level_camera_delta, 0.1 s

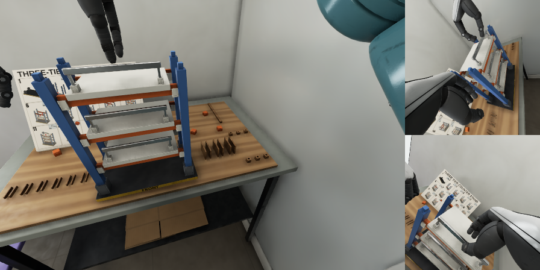R -163 65 327, -5 100 1, -33 -3 94, 21, tips 16 29 124, 21 65 125, 4 65 125. L -353 126 241, 0 100 0, -41 0 -91, 26, tips 15 -26 124, 21 -67 125, 5 -67 125. Base. Head -16 38. Camera 1280, 0 61 79, 100 0 0

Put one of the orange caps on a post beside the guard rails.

R500488499500500500501t500500500i500500500m500500500 L500500500500500500499t500500500i500500500m500500500 B500500500
